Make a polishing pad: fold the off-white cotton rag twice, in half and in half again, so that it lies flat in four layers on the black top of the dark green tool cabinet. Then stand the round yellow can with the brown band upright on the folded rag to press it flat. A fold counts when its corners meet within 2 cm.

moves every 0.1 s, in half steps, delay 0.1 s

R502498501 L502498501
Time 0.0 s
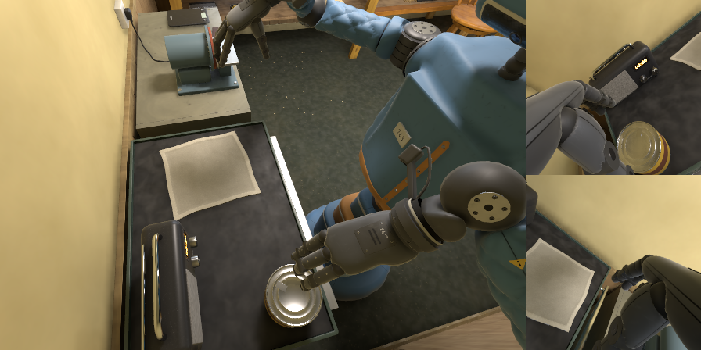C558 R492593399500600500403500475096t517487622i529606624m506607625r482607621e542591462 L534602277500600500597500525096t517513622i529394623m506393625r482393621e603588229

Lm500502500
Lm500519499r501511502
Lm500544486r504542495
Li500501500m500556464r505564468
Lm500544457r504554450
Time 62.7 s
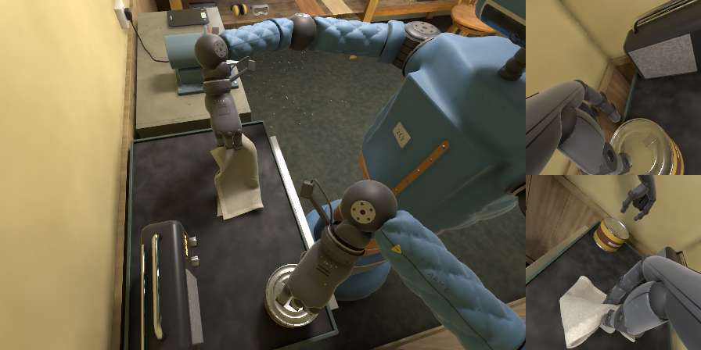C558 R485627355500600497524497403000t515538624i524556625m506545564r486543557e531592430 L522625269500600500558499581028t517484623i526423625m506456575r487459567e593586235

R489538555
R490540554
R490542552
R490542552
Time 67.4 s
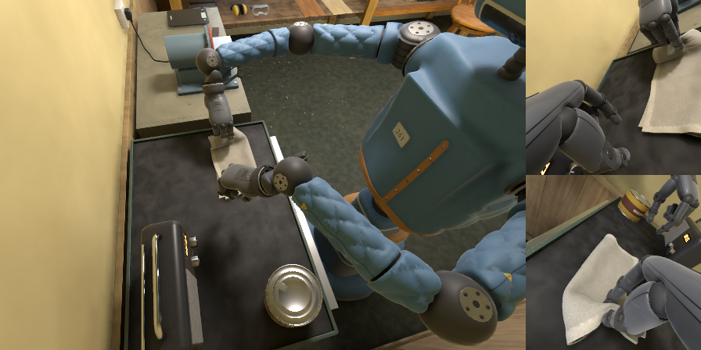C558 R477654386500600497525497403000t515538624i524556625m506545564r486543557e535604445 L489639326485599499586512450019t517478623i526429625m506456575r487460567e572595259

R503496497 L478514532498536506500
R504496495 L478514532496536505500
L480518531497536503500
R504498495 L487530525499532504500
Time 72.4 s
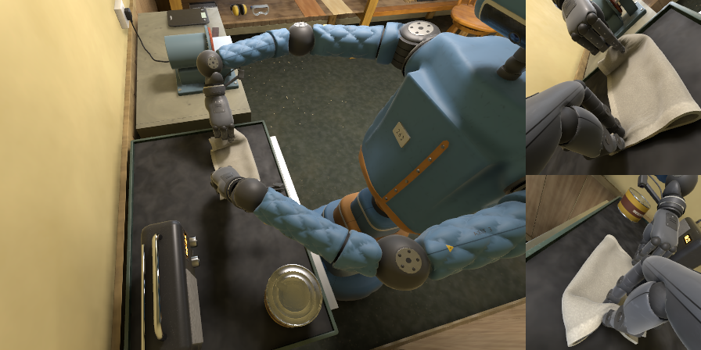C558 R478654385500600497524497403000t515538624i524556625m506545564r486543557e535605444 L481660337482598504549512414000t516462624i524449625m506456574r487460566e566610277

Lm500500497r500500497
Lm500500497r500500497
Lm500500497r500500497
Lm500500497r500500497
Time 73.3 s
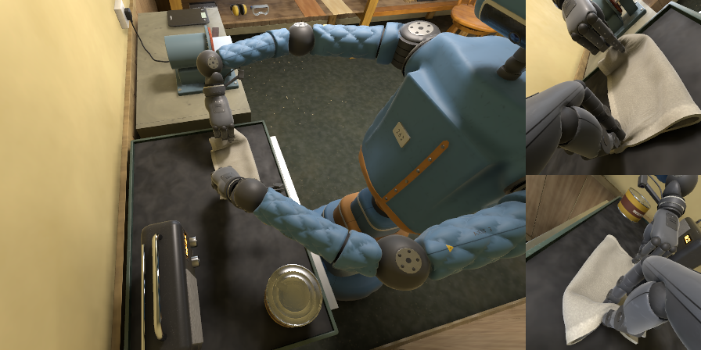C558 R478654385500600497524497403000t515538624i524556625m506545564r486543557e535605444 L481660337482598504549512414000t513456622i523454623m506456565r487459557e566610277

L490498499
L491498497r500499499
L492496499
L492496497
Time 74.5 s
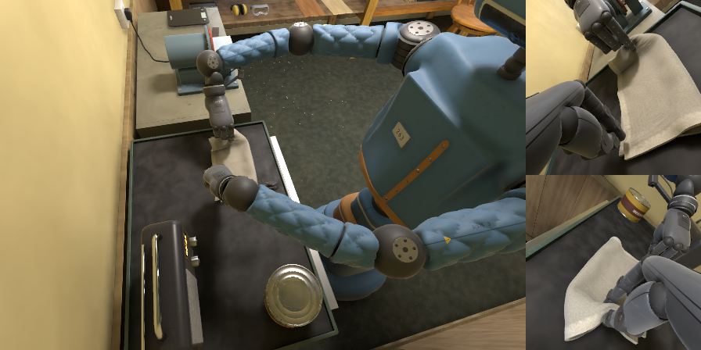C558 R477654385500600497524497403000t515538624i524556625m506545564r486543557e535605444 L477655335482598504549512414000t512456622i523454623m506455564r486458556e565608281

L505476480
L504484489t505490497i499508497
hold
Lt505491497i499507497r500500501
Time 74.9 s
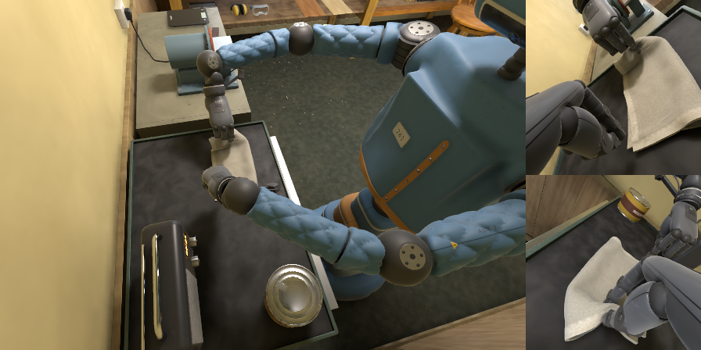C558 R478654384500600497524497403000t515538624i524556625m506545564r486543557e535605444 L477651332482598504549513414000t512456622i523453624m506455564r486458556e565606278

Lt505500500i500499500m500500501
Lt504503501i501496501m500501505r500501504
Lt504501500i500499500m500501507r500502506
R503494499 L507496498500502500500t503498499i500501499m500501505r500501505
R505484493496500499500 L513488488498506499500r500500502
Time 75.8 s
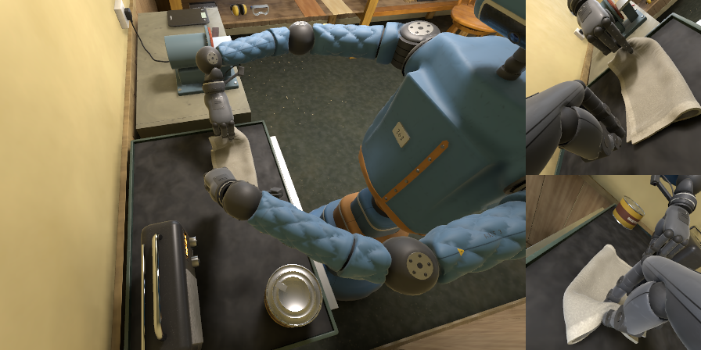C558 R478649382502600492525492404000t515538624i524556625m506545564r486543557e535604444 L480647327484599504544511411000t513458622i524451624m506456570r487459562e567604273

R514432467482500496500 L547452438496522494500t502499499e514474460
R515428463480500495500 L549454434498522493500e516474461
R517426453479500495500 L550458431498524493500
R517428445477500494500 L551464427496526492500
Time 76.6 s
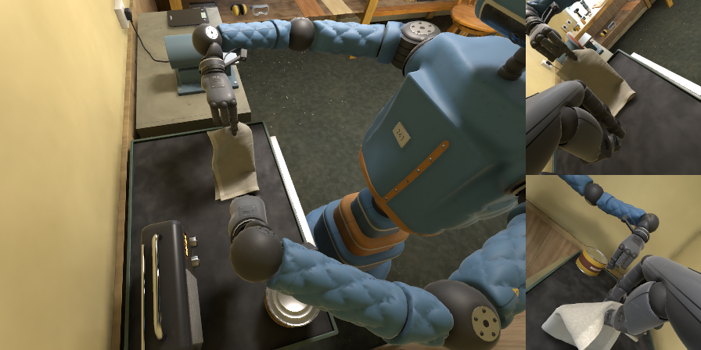C558 R484618361510592462523461411000t515539624i524556626m506545564r486543557e533599440 L501631298494600503510503401000t513458622i524451624m506456569r487459561e575597254

R520440431475500493500e494502464 L553476429496522494500
R522456425477500494500e494506462 L549486433498516495500
R524472421477500494500 L545492438498510495500
R524480419477500494500 L544496441497506497500
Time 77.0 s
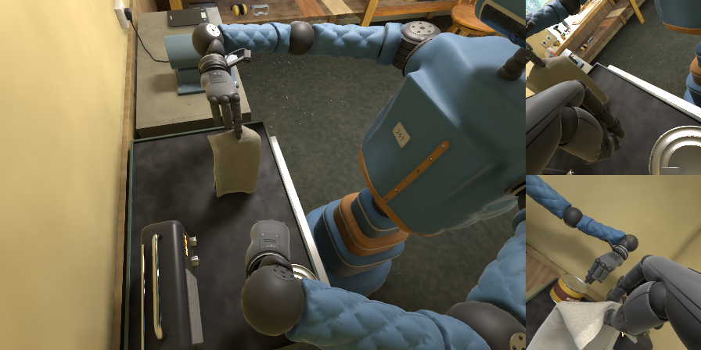C558 R488606345514583446521444420000t514540623i524556626m506545564r486543557e531599434 L511626283498600501495501400000t513458622i524451624m506456569r487459561e580594247

R524484421478500496500 L543498445499506497500
R523488430482500498500 L535498455
R519492441486500497500 L527498467e516496484
R516498448491502497500 L520498479498502499500t501499499
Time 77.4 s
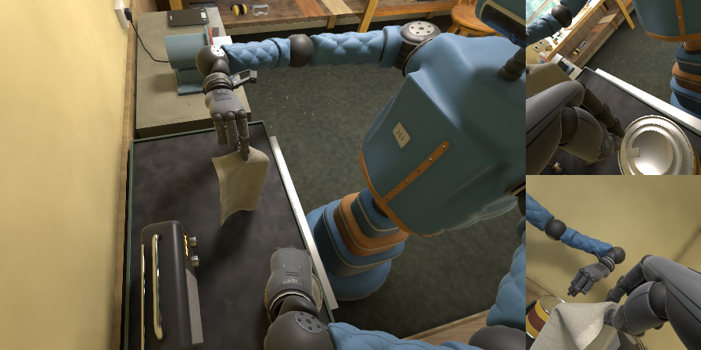C558 R493602327517573434519432429000t514540623i524556626m506545564r486543557e531604425 L520626270500600500490500400000t513458622i524451624m506456569r487459561e587595240

R517500453492502497500 L516496484
R515502459 L512498489
R511502468496500501500 L509498493
R507510487e499504485
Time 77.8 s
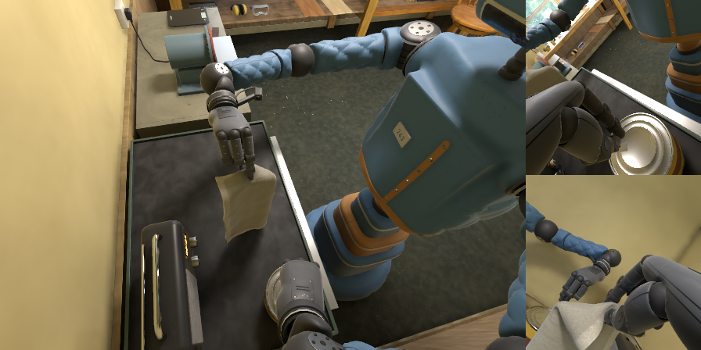C558 R496602316518569430517428433000t514540623i524556626m506545564r486543557e531606418 L523626266500600500490500401000t513458621i524451624m506456569r487459561e590595238

R502518505e500506500 L504496501
R498520516
R500524519 L501496503
R497526527 Lt502499500
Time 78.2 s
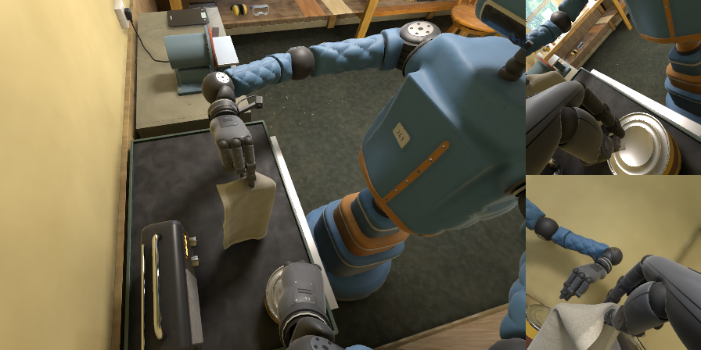C558 R496606315518568429517427434000t514540623i524556626m506545564r486543557e531608418 L523626265500600500490500401000t513458621i524451624m506456569r487459561e590595237

R495526532
R494522542
R490520552
R487516561
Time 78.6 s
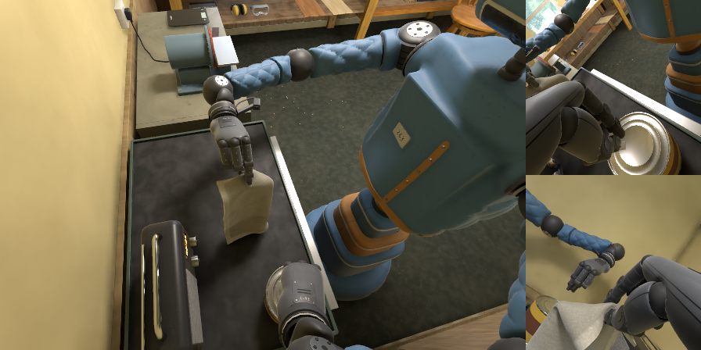C558 R494612322518568429518427434000t514540623i524556626m506545564r486543557e532612422 L523626265500600500490500401000t513459621i524450624m506456569r487459561e590595237

R488514564
R488514564e504502531
R488516564e503500529
R486520565e504504525
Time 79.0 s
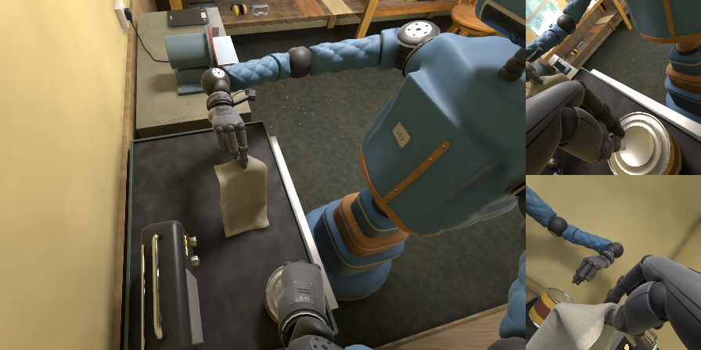C558 R491616335518568429517427434000t514540623i524556626m506545564r486543557e534614430 L523626265500600500490500401000t513458621i524450624m506456569r487459561e590595237

R486526563
R487528561
R489530562
R489532562
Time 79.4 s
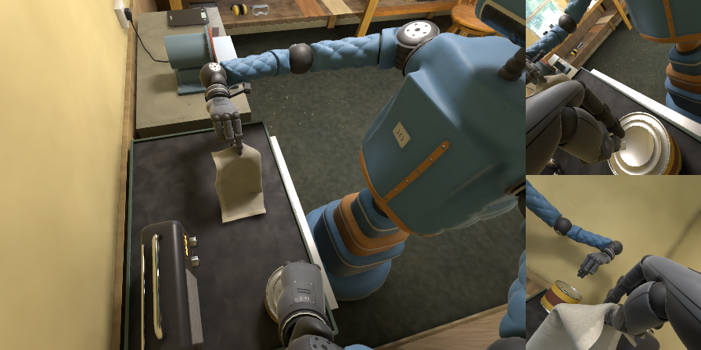C558 R487622348518568429517427434000t514540623i524556626m506545564r486543557e535616437 L523626265500600500490500401000t513458621i524450624m506456569r487459561e590595237

R487532561
R488534559502500501500
R488536557504500499500
R490538554506498500500
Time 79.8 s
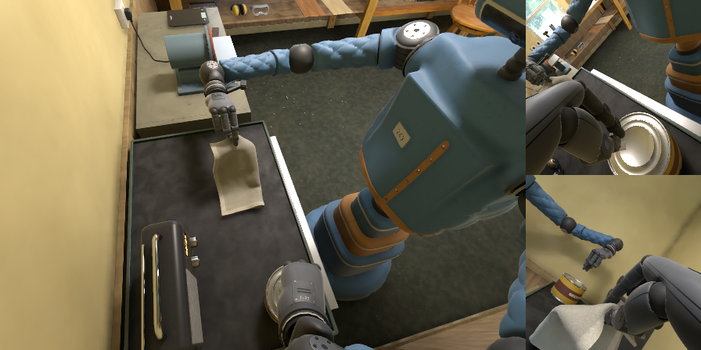C558 R484630362518569429517427434000t514540623i524556626m506545564r486543557e537619441 L523626265500600500490500401000t513459621i524450624m506456569r487459561e590595237

R490540552508498503500
R490540552508500503500
R492540552509500503500
R493536549514500503500
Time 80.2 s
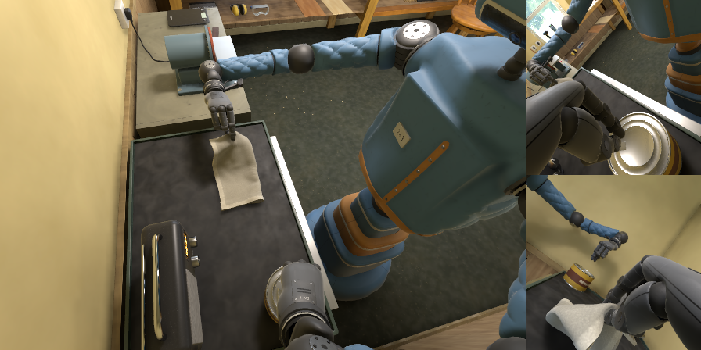C558 R481639373517572433518431430000t514540623i524556626m506545564r486543557e537619441 L523626265500600500490500401000t513459621i524450624m506456569r487459561e590595237

R494530542518500504500
R494526534518500504500
R496520528515500505500
R501508515509500503500
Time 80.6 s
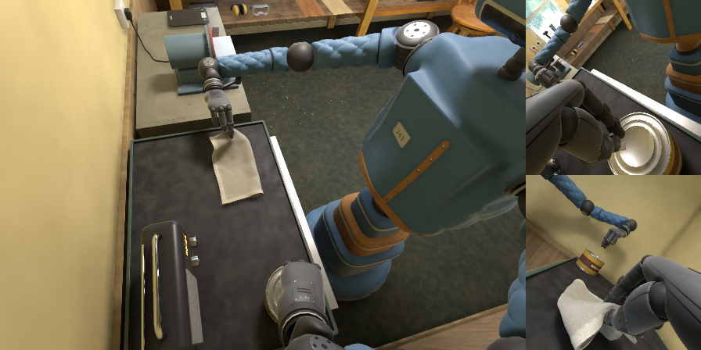C558 R479647383515580441520439423000t514540623i524556626m506545564r486543557e537617441 L523626266500600500490500401000t513459621i524450624m506456569r487459561e590595237

R504500506
hold
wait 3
L503498503
hold
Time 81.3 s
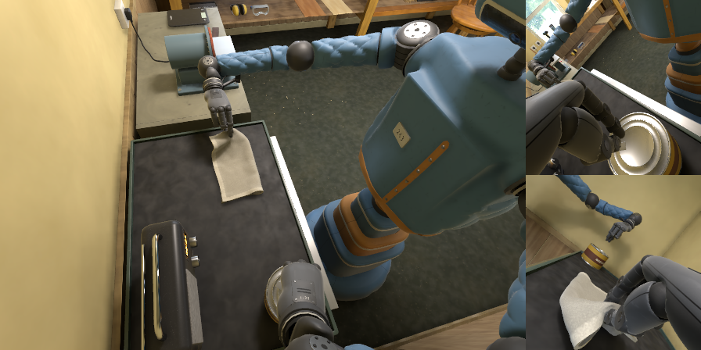C558 R478649385514582445521443420000t514540623i524556626m506545564r486543557e537617442 L523626265500600500490500401000t513458621i524450624m506456569r487459561e590595237

hold
hold
R505488491508500503500
R509480480516500503500
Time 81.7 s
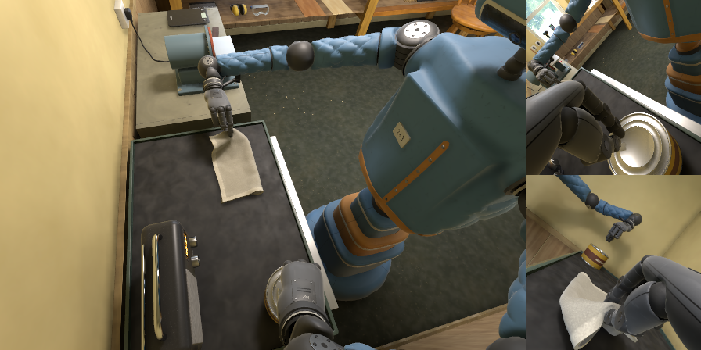C558 R478649385514583445521444420000t514540623i524556626m506545564r486543557e537617442 L523626266500600500490500401000t513458621i524450624m506456569r487459561e590595237

R513468469523500506500
R517462457529500508500
R517464451533500509500
R519468447535500510500
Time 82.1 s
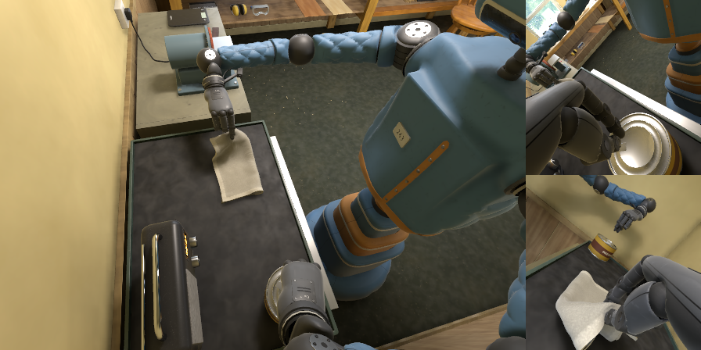C558 R480643378510592462523461411000t514540623i524556626m506545564r486543557e536613445 L523626266500600500490500401000t513458621i524450624m506456569r487459561e590595237

R518472443535500510500e483456471
R518478443535500510500
R518496443535500510500
R519514439535500508500
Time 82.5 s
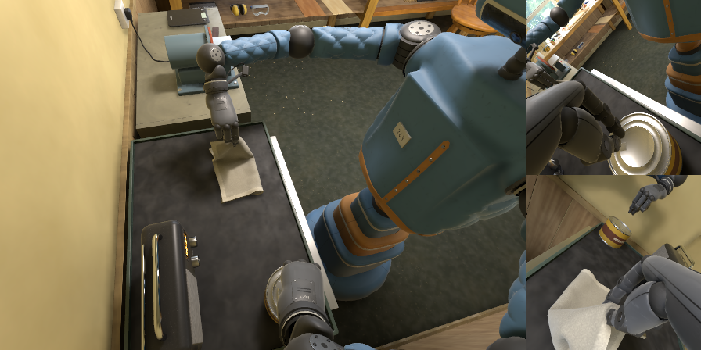C558 R483639366503599488525488404000t515540623i524555625m506545564r486543557e533604440 L523626266500600500490500401000t513458621i524450624m506456569r487459561e590595237

R519528439533500508500
R517536445529500508500
R513542456521500507500
R511544468513500505500
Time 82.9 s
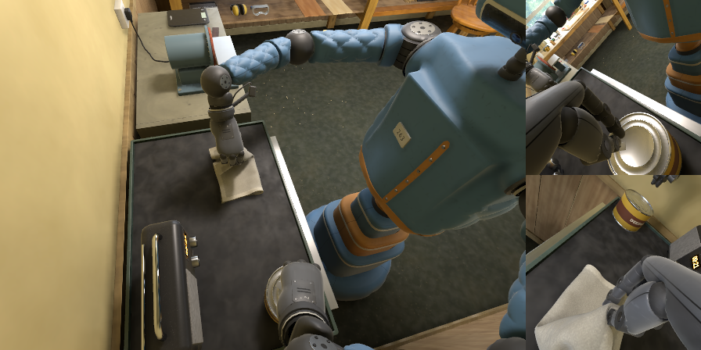C558 R486646354497599512525512404000t515540623i524554625m506545564r486543557e531601427 L523626266500600500490500401000t513458621i524450624m506456569r487459561e590595237

R510542478508500503500
R508534484504500501500
R505520491502500501500e500500483
Re499496491
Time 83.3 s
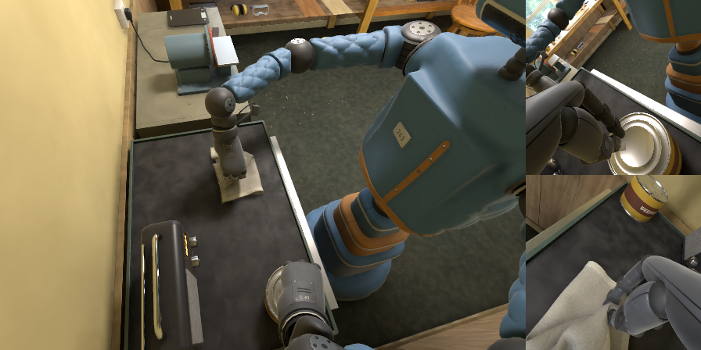C558 R488655350496598517525518405000t515540623i524554625m506545564r486543557e531604421 L523626266500600500490500401000t513458621i524450624m506456569r487459561e590595237

hold
hold
R503496503
hold
R502488507
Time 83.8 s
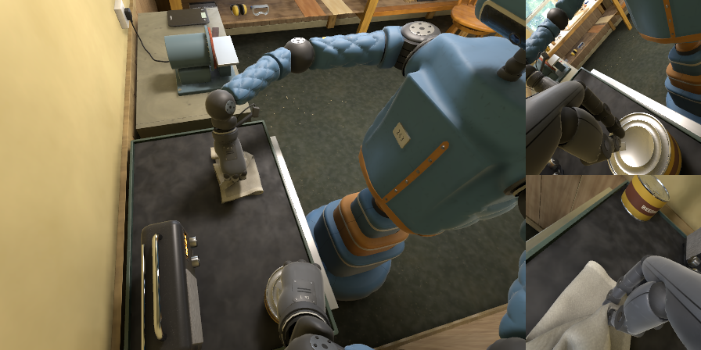C558 R488655349496598517525518405000t515540623i524554625m506545564r486543557e531603420 L523626266500600500490500401000t513458621i524450624m506456569r487459561e590595237

R499472515497500501500
R496454524494500500500
R495444532492500499500
R493444544489500496500
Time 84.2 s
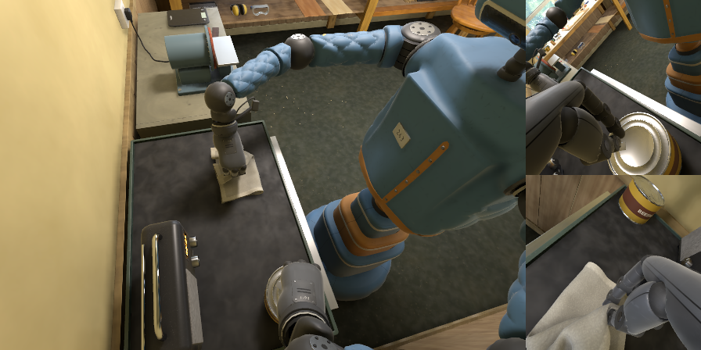C558 R487650352496599515525516404000t515540623i524554625m506545564r486543557e531602424 L523626266500600500490500401000t513458621i524450624m506456569r487459561e590595237

R489450560485500495500
R484466575482502496500
R482490581482502496500
R483516579485500495500e512518543
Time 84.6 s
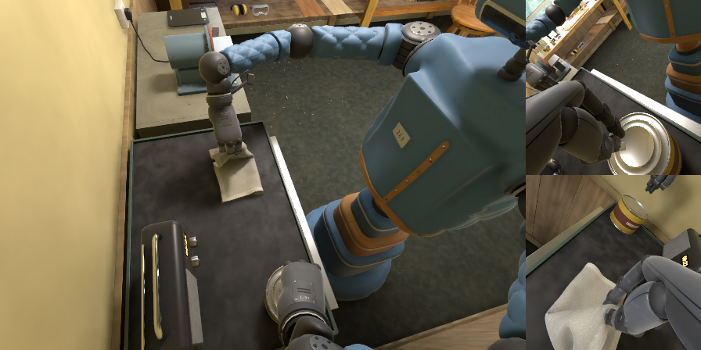C558 R484640364498600505524505403000t515540623i524554625m506545564r486543557e532600434 L523626266500600500490500401000t513458621i524450624m506456569r487459561e590595237

R485534571487500495500e511522534
R488546557490500499500e509526522
R492548542494500498500
R496542530496500499500
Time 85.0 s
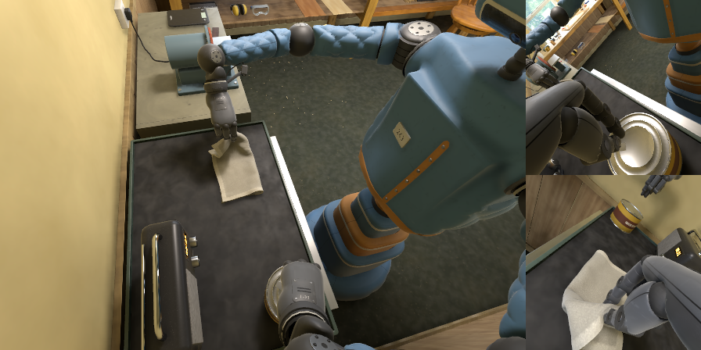C558 R480647378501600494524494403000t515540623i524555625m506545564r486543557e535605444 L523626266500600500490500401000t513458621i524450624m506456569r487459561e590595237

R499536521
R499526515
hold
hold
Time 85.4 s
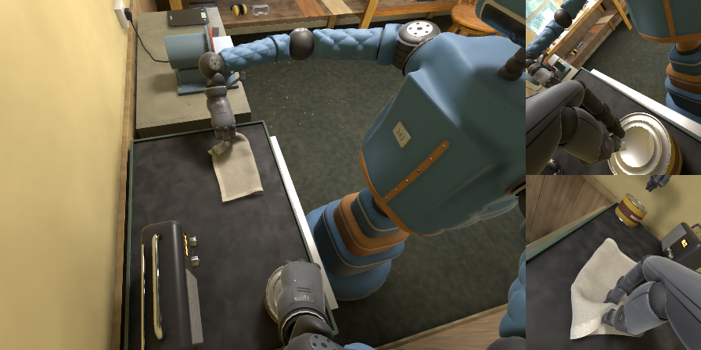C558 R479655383502600492524492403000t515541623i524555625m506545564r486543557e536609445 L523626266500600500490500401000t513458621i524450624m506456569r487459561e590595237

hold
Li500501500
hold
Rt503510497i499490496m500500501r500500501
Rt502493501i500506500m500499505r500499504
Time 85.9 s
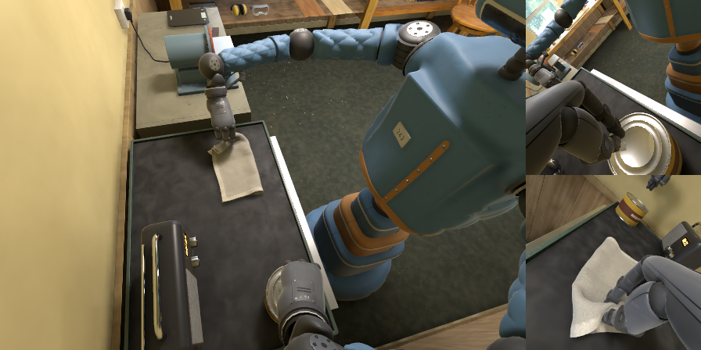C558 R479655384502600493524492403000t515540623i524555625m506545564r486543557e536609445 L523626266500600500490500401000t513459621i524451624m506456569r487459561e590595237

Rt502475501i502523501m500501507r500500507
Rt503468500i503529500m500499509r500498509
Rt501473499i502525499m500500507
Rt500486499i501512499
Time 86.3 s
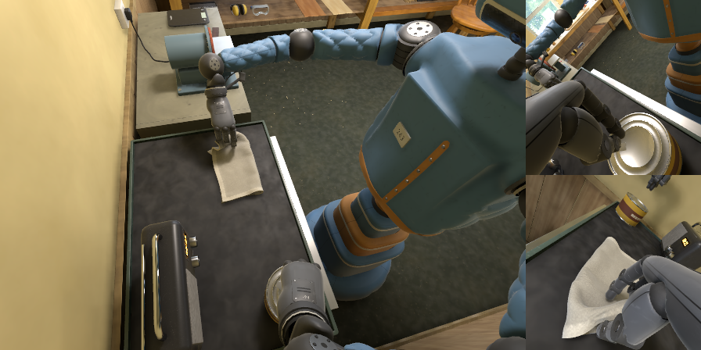C558 R479655384502600493524493403027t517517624i526577626m506544572r487541565e536609445 L523626266500600500490500401000t513459621i524451624m506456569r487459561e590595237

hold
hold
hold
R504498501
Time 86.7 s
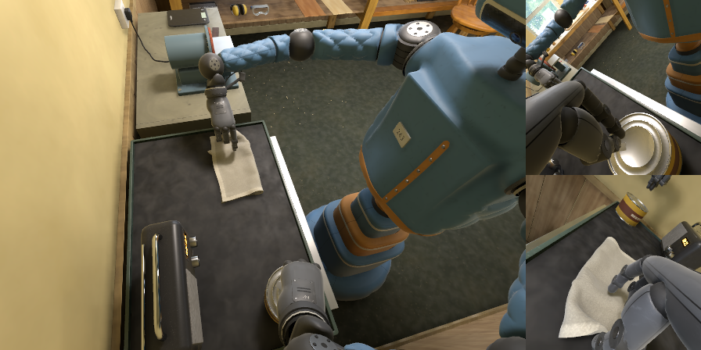C558 R479655384502600493524493403040t517508624i527584625m506544575r487540567e536609445 L523626266500600500490500401000t513459621i524451624m506456569r487459561e590595237

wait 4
R502488501
R501472503
R503458503
R504450501
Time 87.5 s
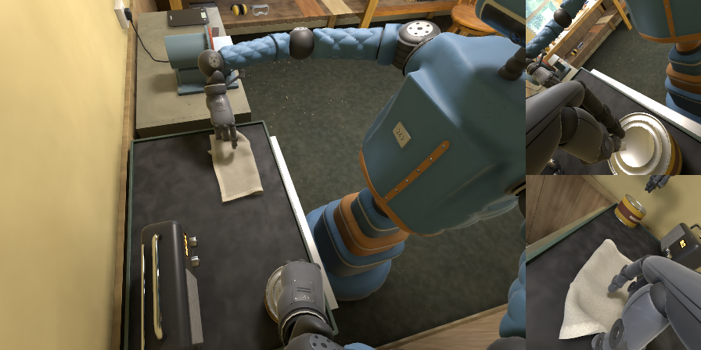C558 R479652384502600493524493403040t517508624i527584625m506544575r487540567e536608445 L523626266500600500490500401000t513459621i524451624m506456569r487459561e590595237

R506452489
R511462468502500501500
R517476440506498502500e488482468
R523488417508498503500
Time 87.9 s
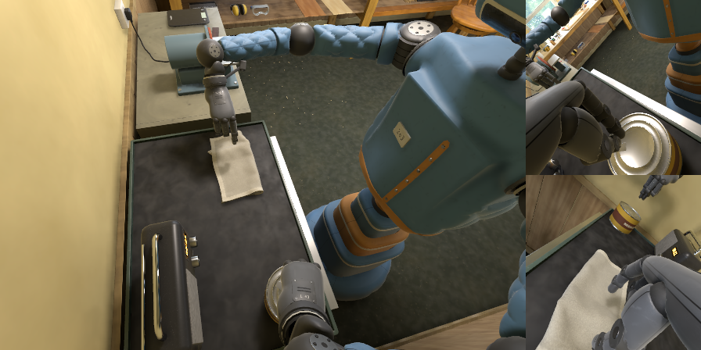C558 R480643379501600494524494403040t517508624i527584625m506544575r487540567e535605444 L523626266500600500490500401000t513459621i524451624m506456569r487459561e590595237

R528494404510500501500
R528496402510500501500
R526500408508500503500
R525510418506500502500
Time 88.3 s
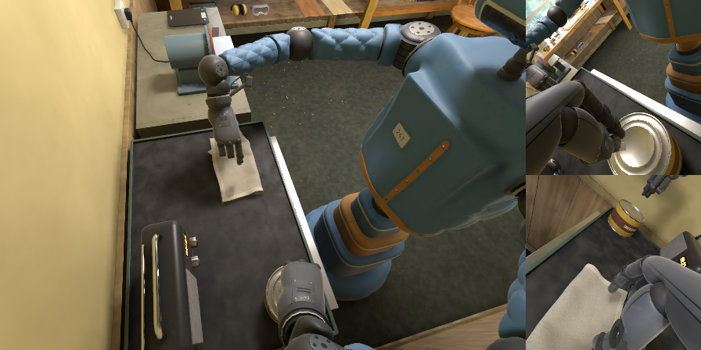C558 R485643359500600501525501403040t517508624i527584625m506544575r487540567e532602433 L523626266500600500490500401000t513459621i524451624m506456569r487459561e590595237

R520524433504500501500e497502444
R516538448 Li500499500
R513542464 Li500499500
R512538472 Li500499500
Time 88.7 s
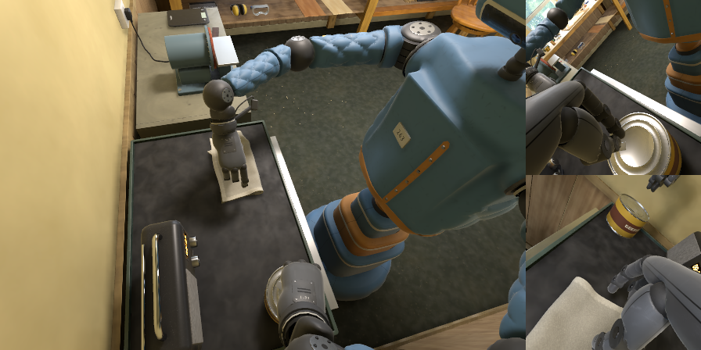C558 R489649345500600504525504403040t517508624i527584625m506544575r487540567e531603422 L523626266500600500490500401000t513459621i524451624m506456569r487459561e590595237

R506522483499500502500 Li500501500
R504508495 Li500501500
R504500501
hold
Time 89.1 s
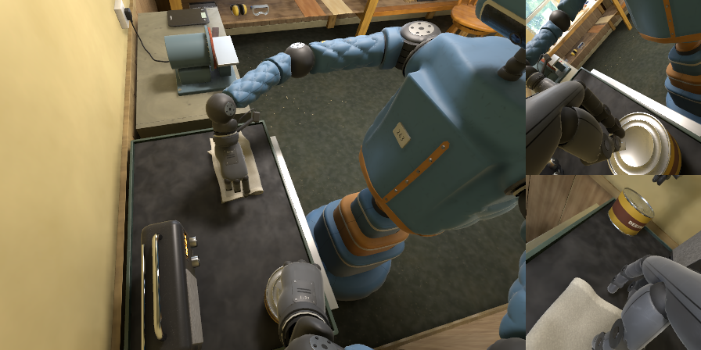C558 R489654341499600504525504403040t517508624i527584625m506544575r487540567e531606419 L523626266500600500490500401000t513459621i524450625m506456569r487459561e590595237

hold
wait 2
R502496505
hold
hold
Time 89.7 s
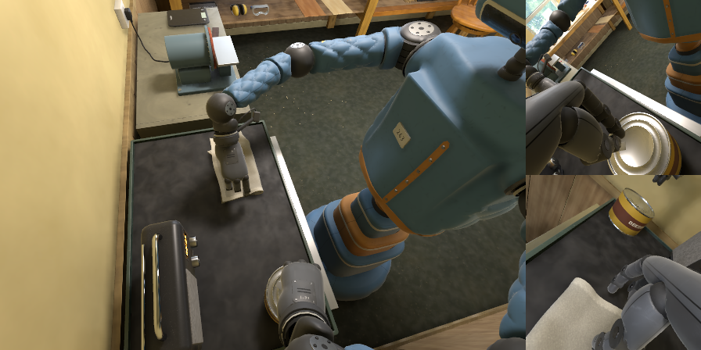C558 R489654342499600504525504403040t517508624i527584625m506544575r487540567e531606419 L523626266500600500490500401000t513459621i524450625m506456569r487459561e590595237

R501498503
hold
hold
R503506503502500501500
R503516503504500501500
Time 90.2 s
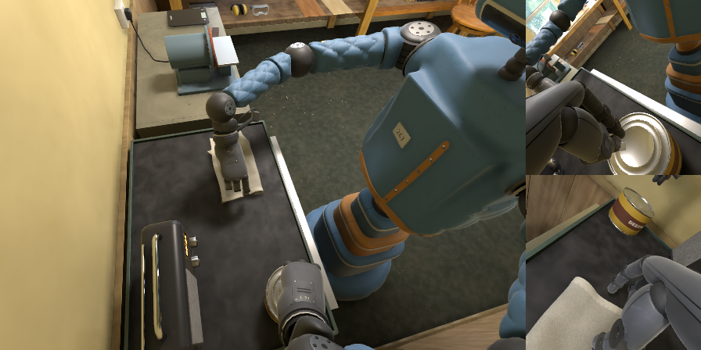C558 R489654342499600504525504403040t517508624i527584625m506544575r487540567e531606419 L523626266500600500490500401000t513459621i524450625m506456569r487459561e590595237

R503522503504500501500
R501520503
R501518503502500501500
R503514503
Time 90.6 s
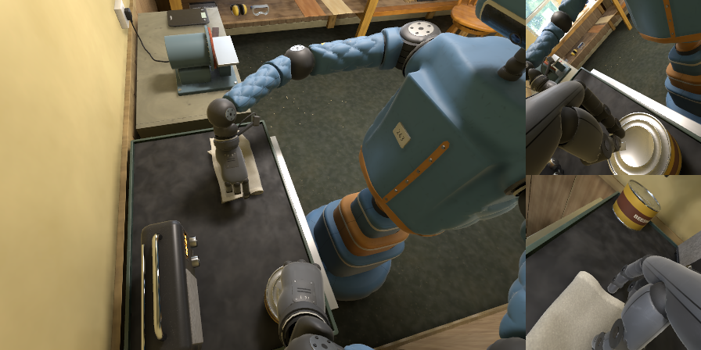C558 R489659342498600506525506403040t517508624i527584625m506544575r487540567e532608419 L523626266500600500490500401000t513459621i524450625m506456569r487459561e590595237

R504510501
R503508503
hold
hold
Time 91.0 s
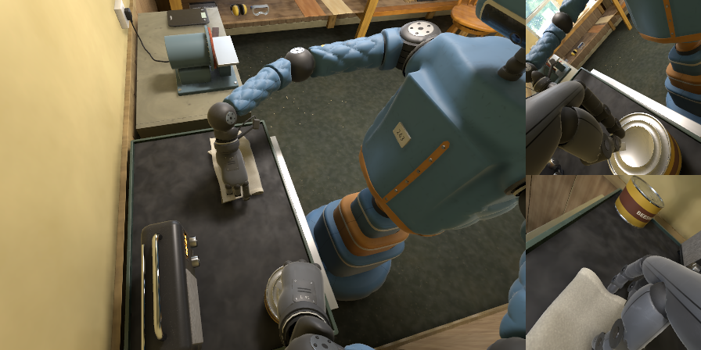C558 R489661342498600506525507403040t516508624i527584625m506544575r487540567e532609418 L523626266500600500490500401000t513459621i524450625m506456569r487459561e590595237

Rt501501500 L501498503
hold
Rt501504500i500497500
Rt500505500i499495500
Rt500504500
Rt500504500
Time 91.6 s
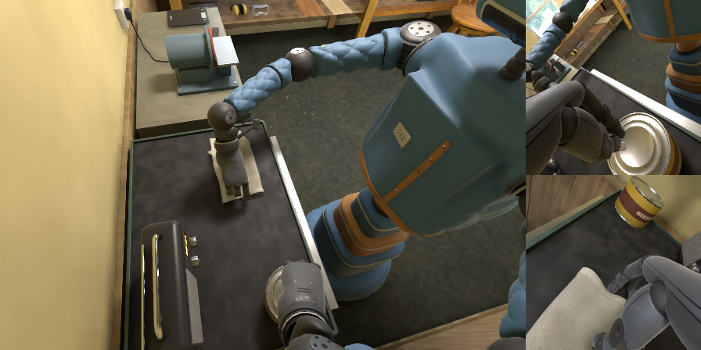C558 R489661342498600506525506403038t517509624i527584625m506544575r487540567e532609418 L523626266500600500490500401000t513459621i524450625m506456569r487459561e590595237

R501506504i499495500
hold
Rt500503500i500499500
Rt500503500i500501500
Rt500504500
R502504505
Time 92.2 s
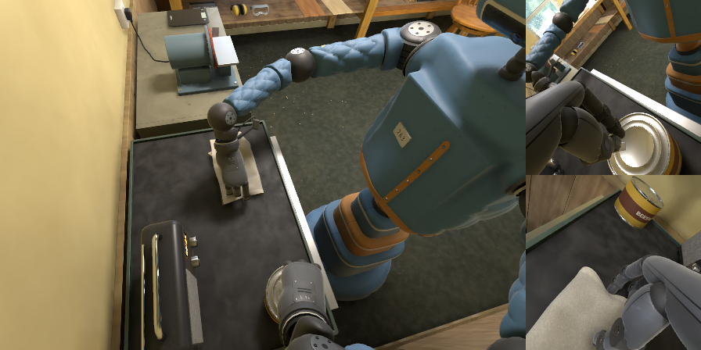C558 R489661342498600506525506403035t517512624i527583625m506544575r487540567e532609418 L523626266500600500490500401000t513459621i524450625m506456569r487459561e590595237

Rt500504500
hold
Rt500504500
R503506503
hold
Rt500503500
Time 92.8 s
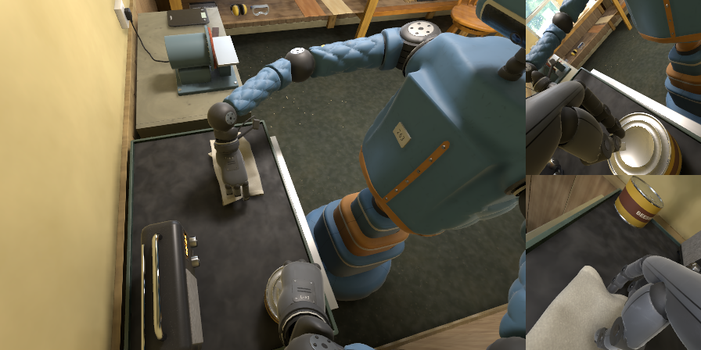C558 R489661342498600506525506403031t517516624i527583625m506544575r487540567e532609418 L523626266500600500490500401000t513459621i524450625m506456569r487459561e590595237

Rt500503500
hold
Rt500504500
hold
R503504503
Rt500504500
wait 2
R503506503t501504500
hold
Rt501504500
Rt500504500
Rt500504500
Rt500505499
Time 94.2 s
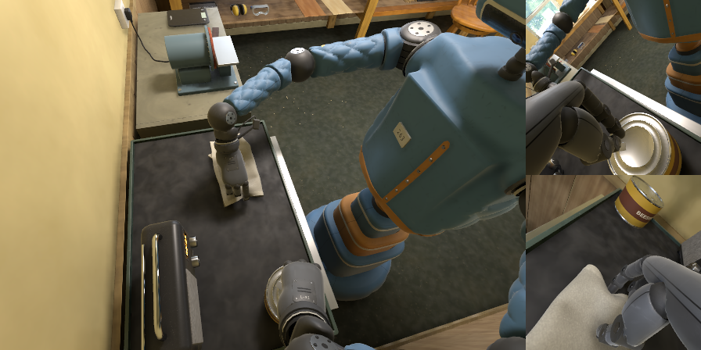C558 R489661342498600506525507403026t516521624i527583625m506544575r487540567e532609418 L523626266500600500490500401000t513459621i524450625m506456569r487459561e590595237

R503504503
hold
Rt501503500
R503506503
hold
Rt500503500
hold
Rt500504500
hold
Rt501504500
R503504503
Rt501504500
R503506503
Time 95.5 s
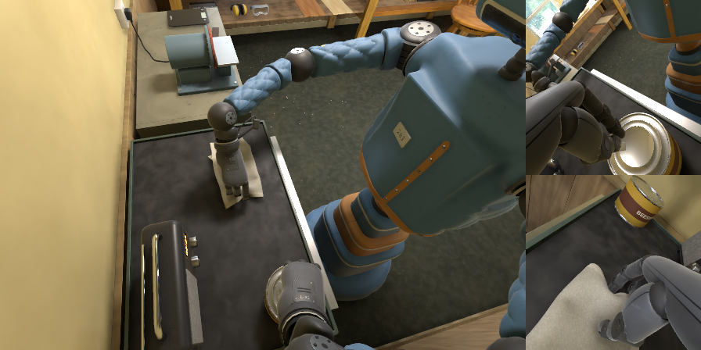C558 R489661342498600507525507403020t516527624i527583625m506544575r487540567e532609418 L523626266500600500490500401000t513459621i524450625m506456569r487459561e590595237

Rt501504500
Rt500505499
Rt500506499
R503504503
hold
R503506503
Rt501503500
hold
Rt501503500
Rt501504500
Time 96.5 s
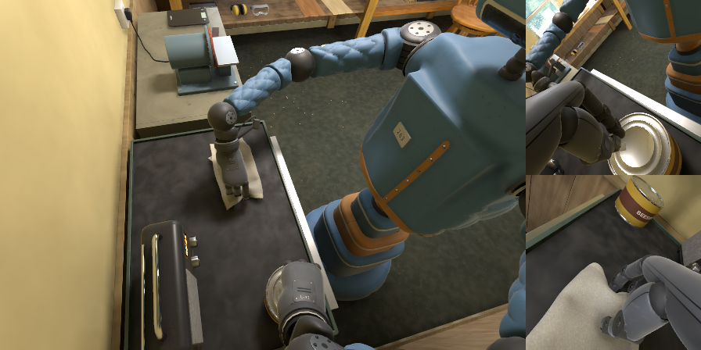C558 R489661342498600507525507403016t516532624i527584625m506544575r487540567e532609418 L523626266500600500490500401000t513459621i524450625m506456569r487459561e590595237

Rt501505500
Rt501501499i500499500
Rt501506498i499493500m500500499r500500499
Rt501511496i499488499m500500497r500500497
Rt502514496i499485499
Rm500500497r500500497
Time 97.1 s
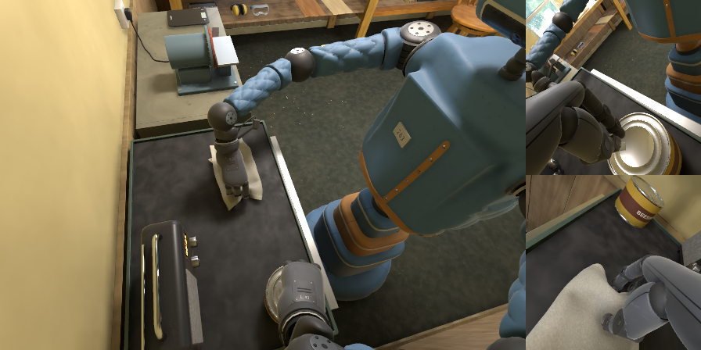C558 R489661342498600507525507403006t517538622i526577625m506544573r487540565e532609418 L523626266500600500490500401000t513459621i524450625m506456569r487459561e590595237

Rt501508498i499492499m500500497r500500497
Rt501506499i500494499m500500497r500500497
Rt501506499i500494499m500500497r500500497
Rt501507499i500493499m500500497r500500497
